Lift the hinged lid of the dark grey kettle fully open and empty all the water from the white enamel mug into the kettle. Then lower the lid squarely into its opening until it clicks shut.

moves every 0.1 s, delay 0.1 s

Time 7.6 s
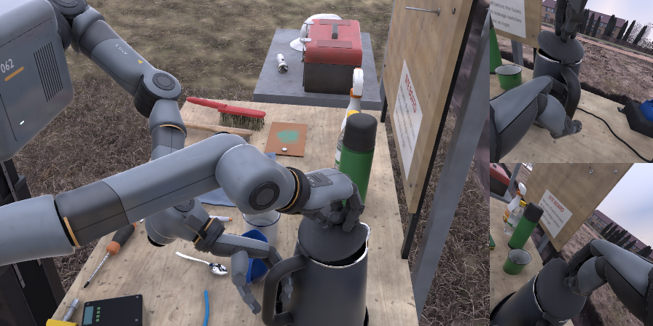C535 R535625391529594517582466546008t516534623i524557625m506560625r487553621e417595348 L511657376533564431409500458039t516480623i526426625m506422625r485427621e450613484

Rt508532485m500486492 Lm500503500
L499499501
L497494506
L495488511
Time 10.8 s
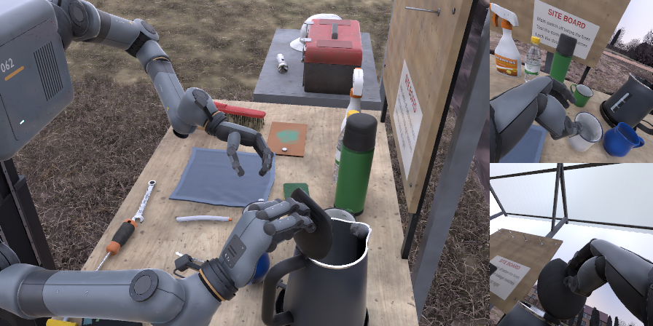C535 R519618382586516549514401508008t516534623i524557625m506561624r487553621e392643376 L504654468520557420403500475040t516482623i526425625m506425625r485425621e422611573

L501502499t501506500i501495500m500494500r499494500
L501507497t501511500i501489500m500489500r499488500
L502511496t500516500i501485500m500484500r499484500
L502513495t500518500i502483500m500483500r499484500
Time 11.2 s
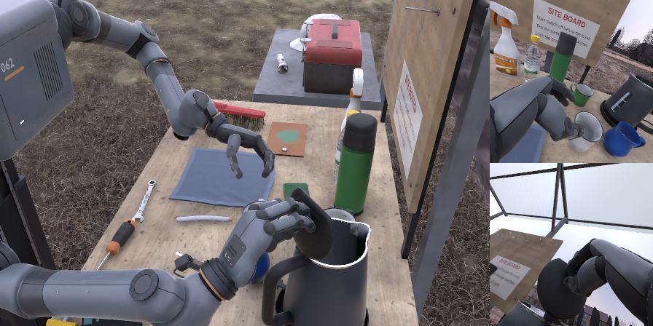C535 R519618382586516549514401508008t516534623i524557625m506561624r487553621e392643376 L505656467520557420403500475055t517489623i527417625m506417625r484416621e422612572

L503514495t500518500i502483500m500483500r498483500
L503516494t500515498i501486498m500485499r499485500
L503518492t500509498i501492498
L503519490m500495500
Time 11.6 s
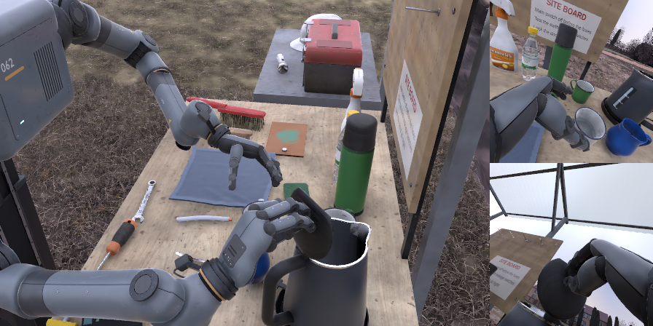C535 R519618382586516549514401508008t516534623i524557625m506561624r487553621e392643376 L506662465520557420403500476096t517510623i529397625m506396625r482395621e422618569

L503518488e503514486
L503516487e504512486
L504515487e504513486
L503514487e503513486
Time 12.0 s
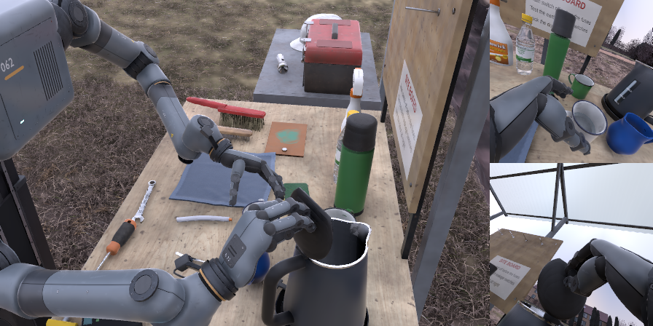C535 R519618382586516549514401507008t516534623i524557625m506561624r487553621e392643376 L508671459520557420403500475096t517513622i529397624m506393625r482394621e423626561

L503511487e503511487
Rt510531486m500484491 L503510488e503509487
L503510489
L503508490
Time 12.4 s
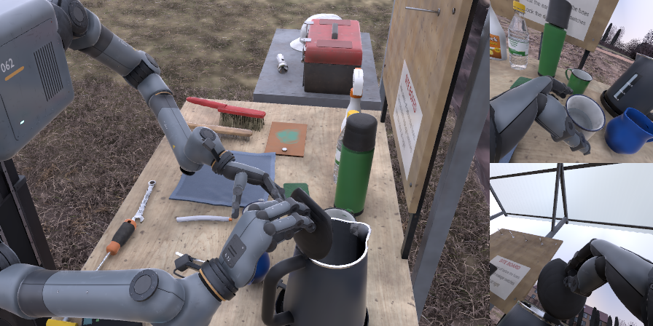C535 R519618382586516549514401508008t516534623i524557625m506560624r487553621e392643376 L509675455520557420403500476096t517513622i529397624m506393625r482394621e424629557

L502507491
L502506493
Rt506529487i498478490 L502505493
L502505494
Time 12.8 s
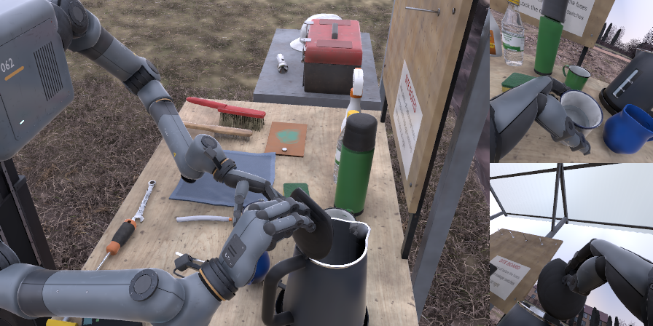C535 R519618382586516549514401508007t520536623i524557625m506560624r487553621e392643376 L510678451520557420403500475096t517513622i529397624m506393625r482394621e425632553

L501503496
hold
Rt504528488 L500500500
hold
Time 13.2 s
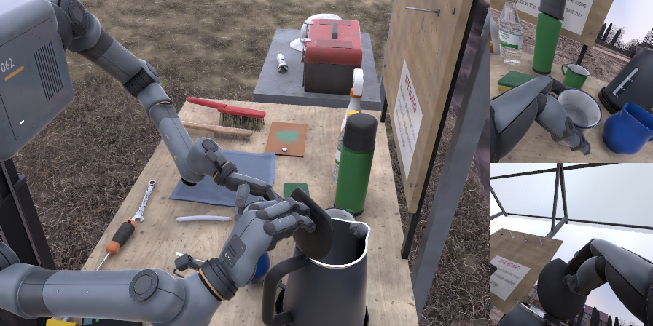C535 R519618382586516549514401507006t520535623i524556625m506560624r487553621e392643376 L510679450520557420403500475096t517513622i529396624m506393625r482394621e425633551

hold
hold
Rt503530487i498477489m500482490r500498500
hold
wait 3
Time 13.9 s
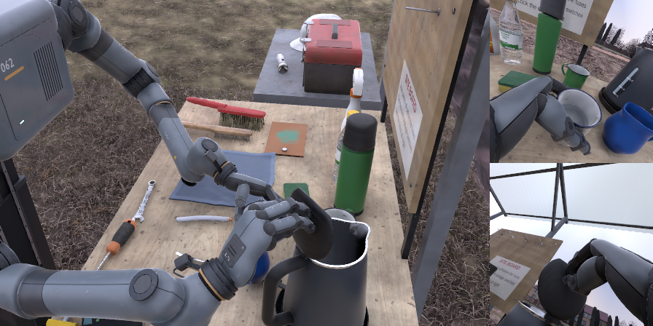C535 R519618382586516549515401507006t519536623i524556624m506561625r487551621e392643376 L510679450520557420403500475096t517513622i529396624m506393625r482394621e425633551

hold
hold
hold
hold
hold
Rt502529487m500481489
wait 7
Rt501529487i498478490
hold
hold
Lt500489502i500505501m500505500r500505500
Lt500483502i499510501m500511500r501510500
Lt500483501i499510500m500511500r501511500
Lt500499501i500496499m500511500r501511500
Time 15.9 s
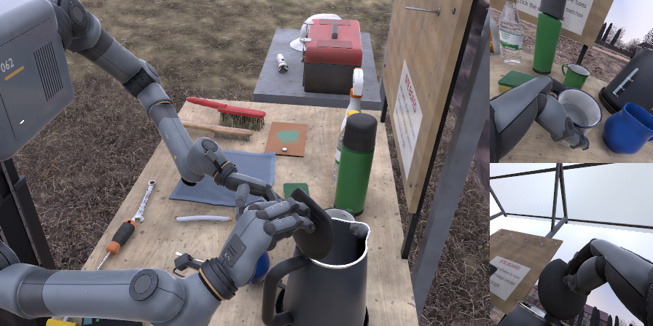C535 R519618382586516549515401507006t519536623i524555625m506561625r487551621e392643376 L510679450520557420403500475088t517504623i528401626m506398625r483399621e425633551

Rt500529488m500480489r500499500 Lt500504500i501492499m500512500r501511500
Lt500493500i500502501m500499500r500503500
Lt501474499i498518502m500498500
Lt502459496i498525501m500502500
